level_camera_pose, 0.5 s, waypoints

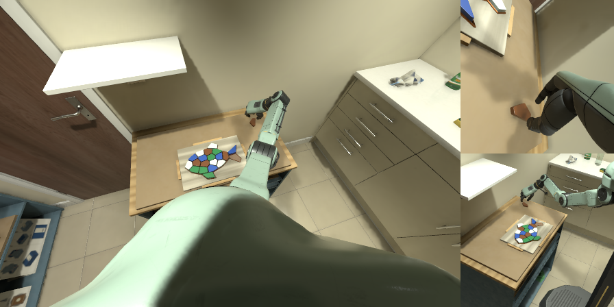R 148 712 718, 13 91 38, -95 0 32, 23, tips 19 27 149, 19 86 150, 8 52 89, -13 48 80. Base. Camera 787, 0 85 53, 100 0 0
R537678430513591538405500532023t500500500i500500500m500500500r500500500 B500500500

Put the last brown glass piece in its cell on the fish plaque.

R537681430513591539405500532023m500500499r500500499
